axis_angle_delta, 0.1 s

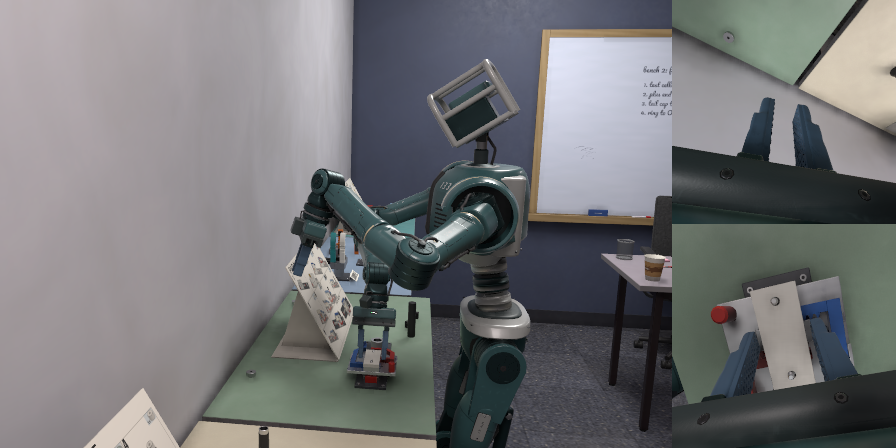R 296 166 66, 1 34 -94, 100 -2 1, 49. L 464 319 330, 31 6 -95, -25 97 -2, 19. Base. Camera 220 1674 703, 11 -98 -19, -99 -12 1

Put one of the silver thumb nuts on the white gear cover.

right position: 0.0 0.0 0.5
left position: 0.4 -0.3 -0.7; rotation: 0.66 -0.24 -0.71 0.3
base: 0.0 0.0 0.0
